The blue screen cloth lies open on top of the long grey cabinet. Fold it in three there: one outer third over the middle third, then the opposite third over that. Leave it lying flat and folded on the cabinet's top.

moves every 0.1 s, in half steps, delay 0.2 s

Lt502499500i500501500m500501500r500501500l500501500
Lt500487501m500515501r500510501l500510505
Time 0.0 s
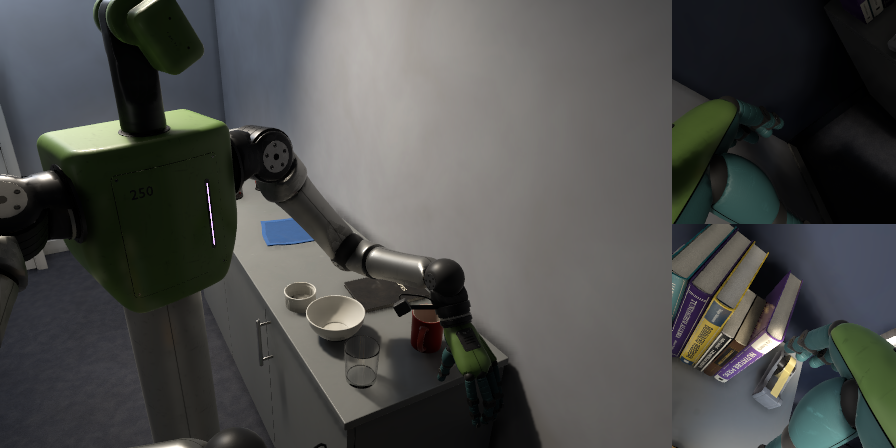C526 R486663318500600500539500408096t515488623i521606624m504606625r487607622l472604602e391620336 L558672424501600500460500592096t515512623i521394624m504394625r487393622l472396602e507648516

Lt498477502i501505501m500517501r499517503l497515507
Lt498469502i500508502m500515500r497517502l496515506
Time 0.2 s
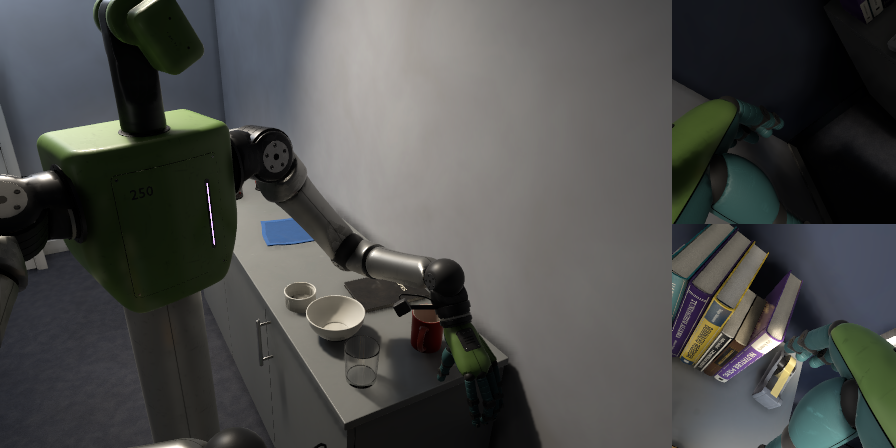C526 R486663318500600500539500408096t515488623i521606624m504606625r487607622l472604602e391620336 L558672424501600500460500592096t516509624i521396624m504397626r487396622l472398604e507648516

Lt500473500i500509502m500508499r497517501l497516505
Li500508501r499517500l498516503
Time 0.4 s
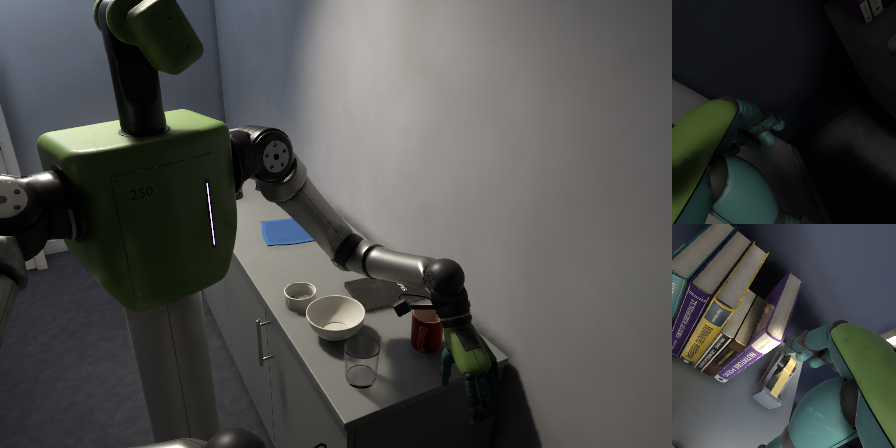C526 R486663318500600500539500408096t515488623i521606624m504606625r487607622l472604602e391620336 L558672424501600500460500592078t514496625i522398625m504408626r487405624l470407608e507648516

Lr500517499l500516502
Li500504500r502516497l502515501
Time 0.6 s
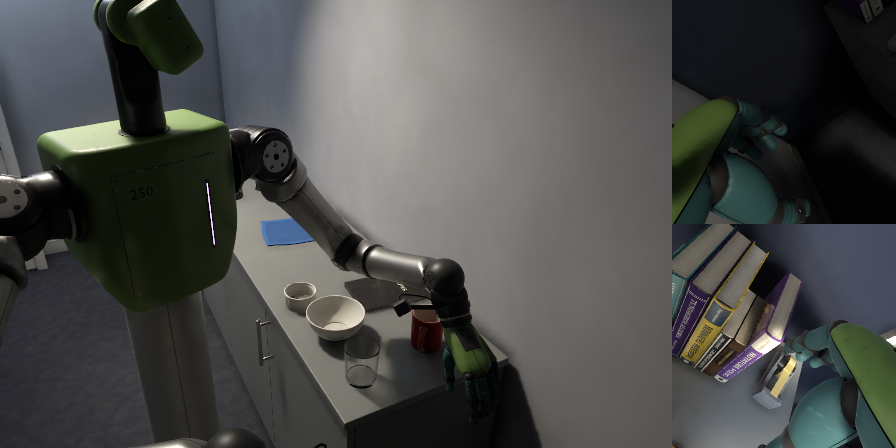C526 R486663318500600500539500408096t515488623i521606624m504606625r487607622l472604602e391620336 L558672424501600500460500592052t515476625i521405626m504413625r485418624l468419611e507648516

Li500505500r502516496l504514499
Li500505500r502515495l505514498
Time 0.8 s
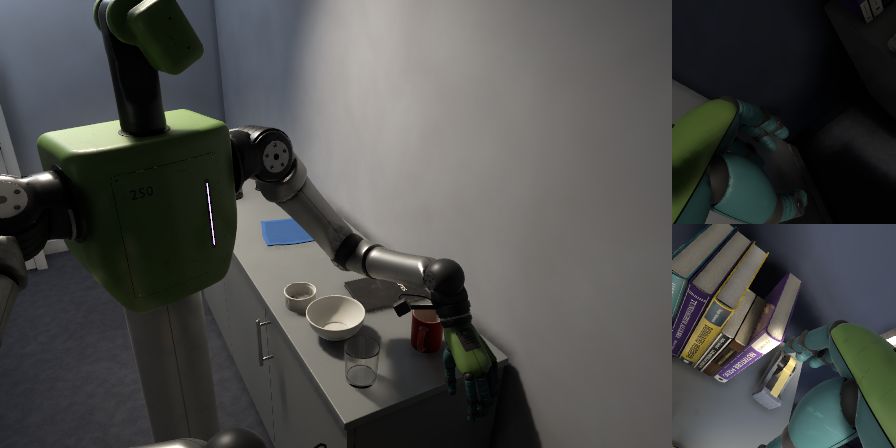C526 R486663318500600500539500408096t515488623i521606624m504606625r487607622l472604602e391620336 L558672424501600500460500592048t515474625i521408626m504413625r485429623l468429612e507648516

Li500505499r502515494l506513497
Li500504499r502514493l505513496
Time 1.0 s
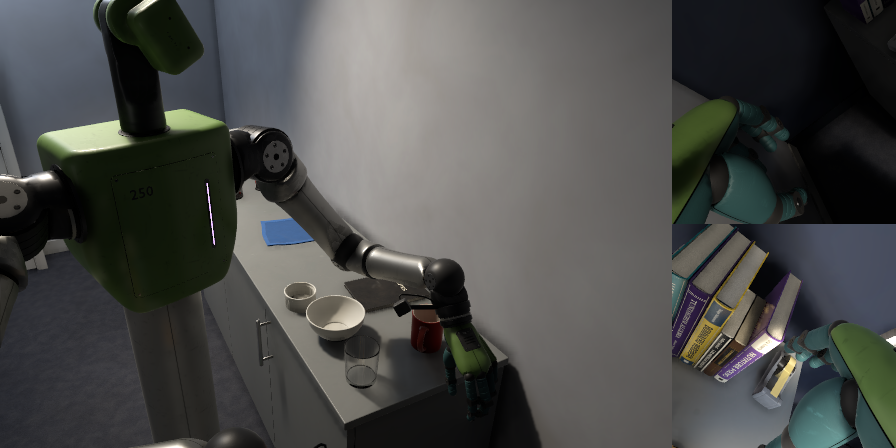C526 R486663318500600500539500408096t515488623i521606624m504606625r487607622l472604602e391620336 L558672424501600500460500592046t515473625i521411626m504413625r487439620l471438611e507648516

Lr502514492l505513495
Lr502513491l505512494
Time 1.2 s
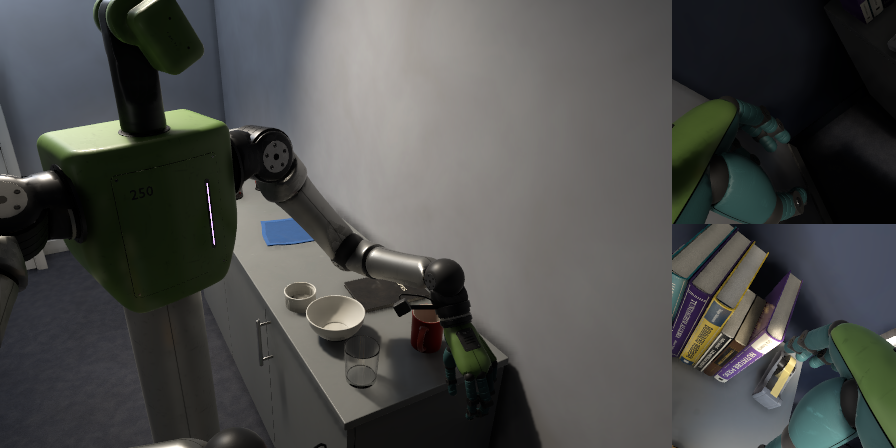C526 R486663318500600500539500408096t515488623i521606624m504606625r487607622l472604602e391620336 L558672424501600500460500592045t515473625i521414626m504413625r488446617l474444610e507648516

L501492514500494500500i500501500r502512491l505511493
L505478535500486500500r502511490l505511493
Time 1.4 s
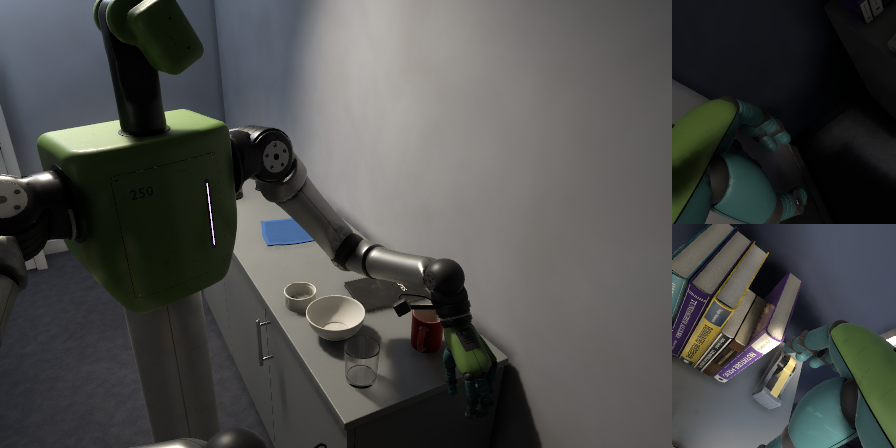C526 R486663318500600500539500408096t515488623i521606624m504606625r487607622l472604602e391620336 L558672424501600500460500592044t515473625i521415625m504413625r489457610l478454605e507648516

L507468559500478500500r501510489l504509492
L508462577500472500500r501509489l504507493
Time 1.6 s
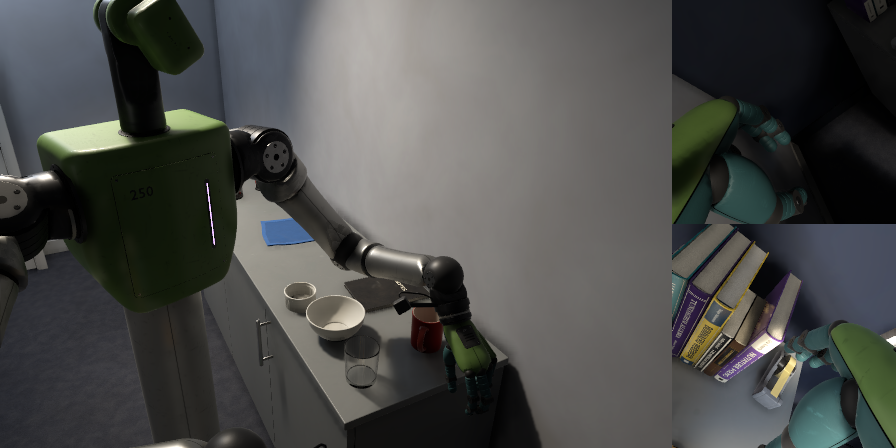C526 R486663318500600500539500408096t515488623i521606624m504606625r487607622l472604602e391620336 L558670428501600500456501590044t515473625i521416625m504413625r491464604l479461601e506647518

L509460589500466500500r501508488
L508464595500464500500r501506490l503503495e461494553
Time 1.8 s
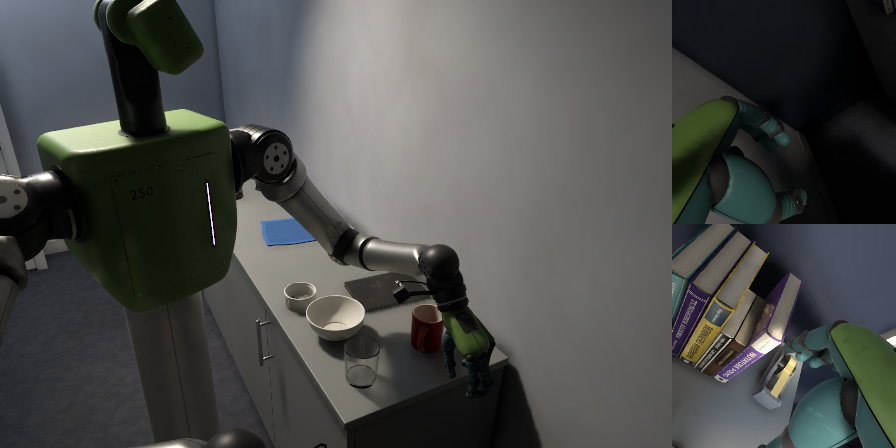C526 R486663318500600500539500408096t515488623i521606624m504606625r487607622l472604602e391620336 L559667433501600500449501586044t515473625i521416625m504413625r491469599l481466597e505647521

L506472599500466500500r500504491l503501496e454496550
L504478601500466500500r500502493l502501496e448498548
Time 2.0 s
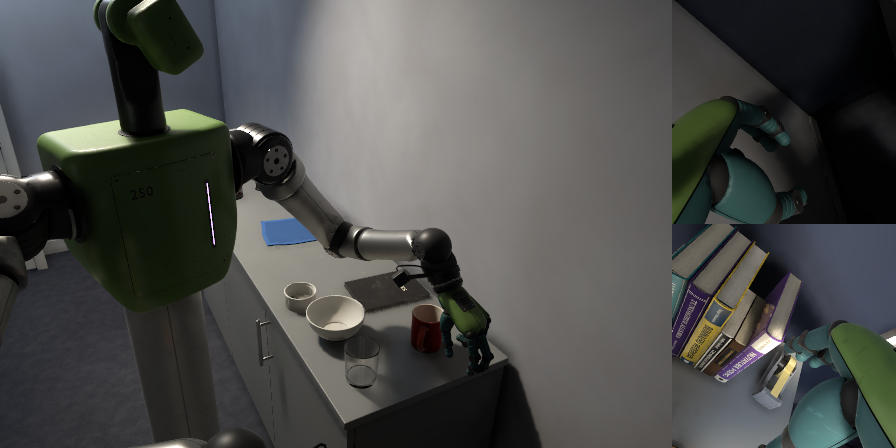C526 R486663318500600500539500408096t515488623i521606624m504606625r487607622l472604602e391620336 L560663444501600499438501578044t515473625i521416625m504413625r492473592l481469594e502645527

L502486602500464500500r500500494l502500496
L500494602500464500500r500500495l502500496
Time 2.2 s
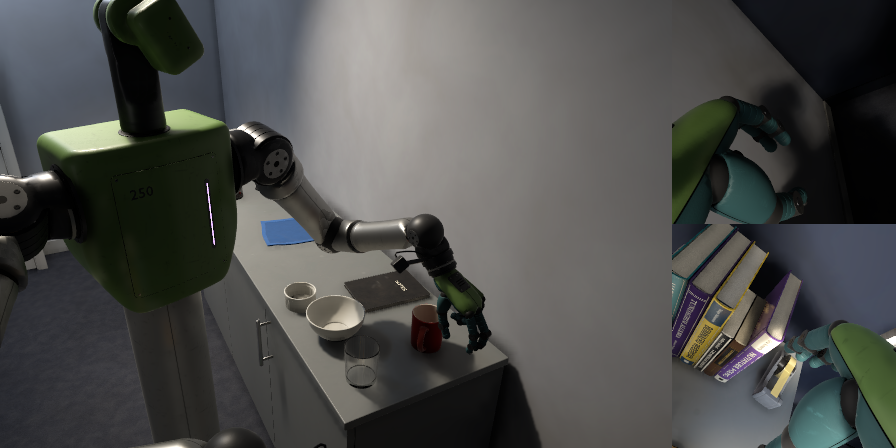C526 R486663318500600500539500408096t515488623i521606624m504606625r487607622l472604602e391620336 L560660455501600499428502570044t515474625i521416625m504413625r492475588l482470591e497645533

L495500604500466500500r500499495l503500496
L494502602502466500500r500499495l503500495
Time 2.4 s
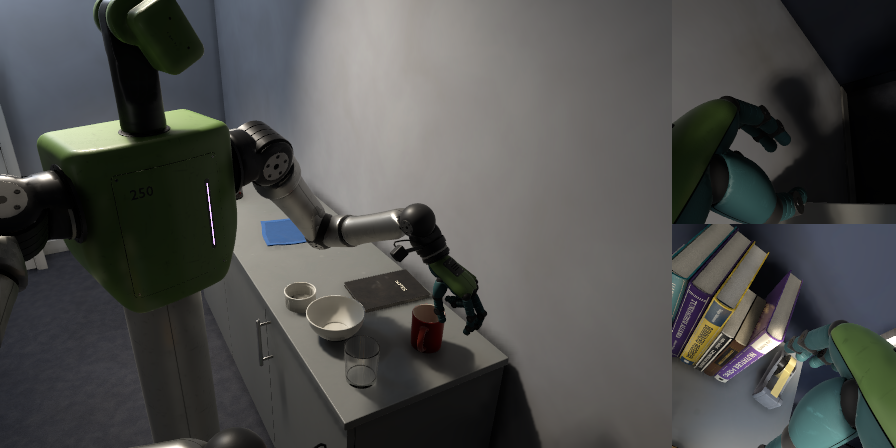C526 R486663318500600500539500408096t515488623i521606624m504606625r487607622l472604602e391620336 L560658469502600499417502556044t515474625i521416625m504413625r492475583l481471587e486645540

L491502604502464500500r500499495l503500495
L490500601500464500500r499499495l502500495
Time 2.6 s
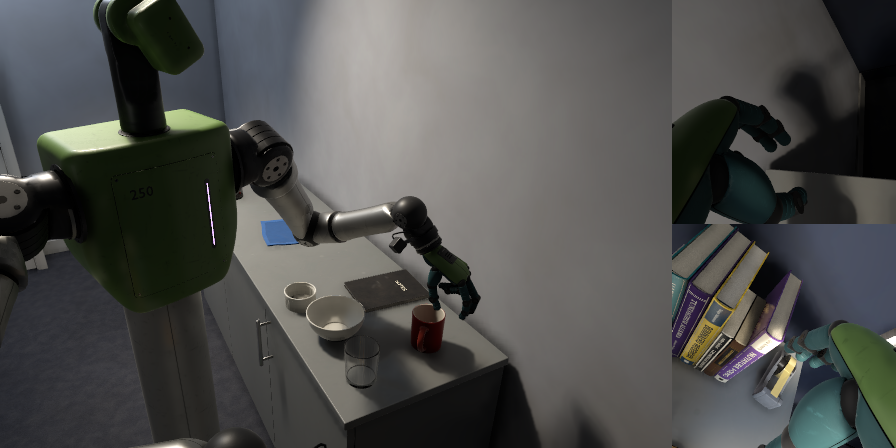C526 R486663318500600500539500408096t515488623i521606624m504606625r487607622l472604602e391620336 L560658481502600499411502545044t515474625i521416625m504413625r492474580l482471585e479645543

L486500601500466500500r499499495l502500495
L481500603502466498500r499498496l502500495
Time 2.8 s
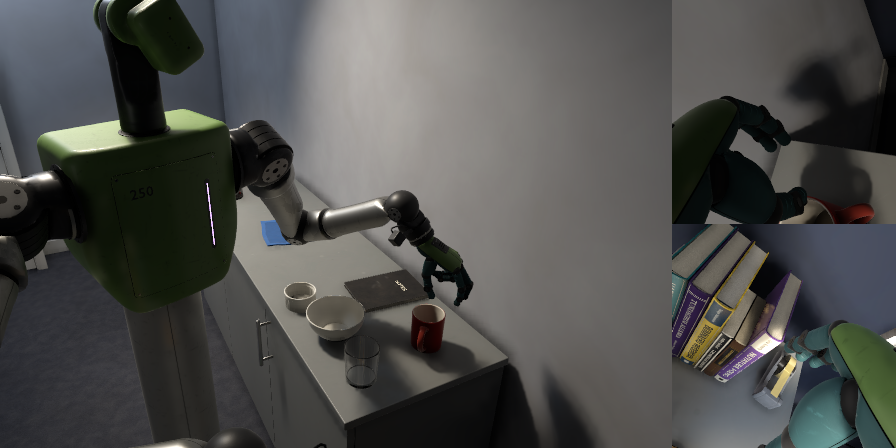C526 R486663318500600500539500408096t515488623i521606624m504606625r487607622l472604602e391620336 L558658492502600499405502532044t515474625i521416625m504413625r492474577l482472581e471645545

L480502601502464498500r500498496l502500495
L478502600502464500500r500498496l502500495
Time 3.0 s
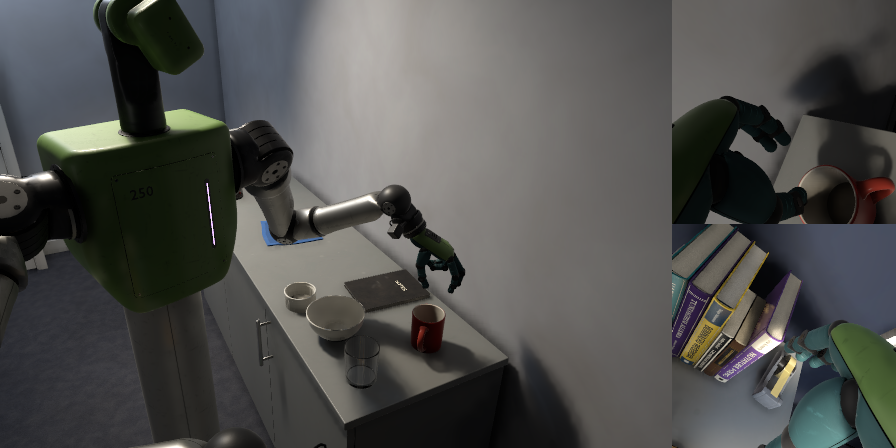C526 R486663318500600500539500408096t515488623i521606624m504606625r487607622l472604602e391620336 L556658503503600499402503519044t515474625i521416625m504413625r492473574l482472579e463645546

L473500602500464500500r499497496l502499495
L470500600500464500500r499497497l502499496
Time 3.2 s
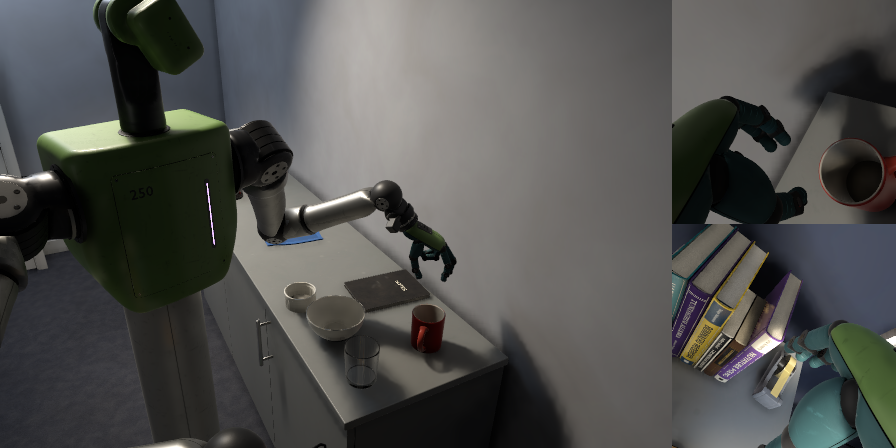C526 R486663318500600500539500408096t515488623i521606624m504606625r487607622l472604602e391620336 L554658514503600500400503506044t515474625i521416625m504413625r492471571l482472576e456645545

L466502598502466500500r499497497l502499496
L464502599502464500500r499497497l501499496
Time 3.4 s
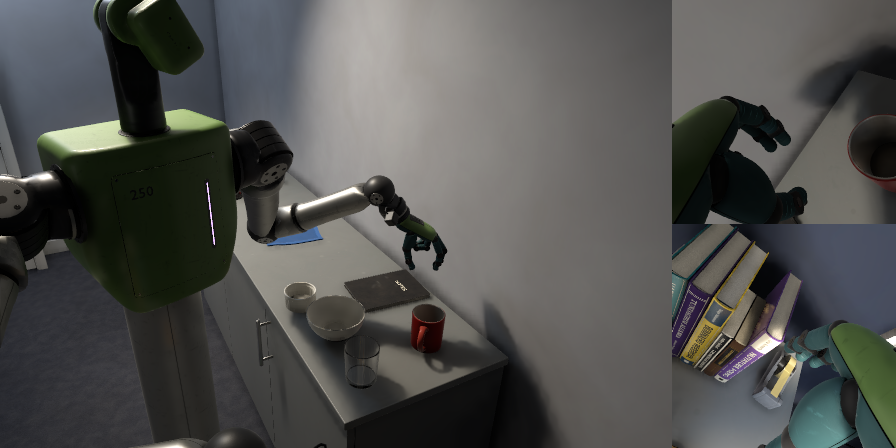C526 R486663318500600500539500408096t515488623i521606624m504606625r487607622l472604602e391620336 L551658523503600500400503495044t515474625i521416625m504413625r491470569l482471574e453645545

L462500595500464500500r499497496l501499496
L458500595500464500500l501499496
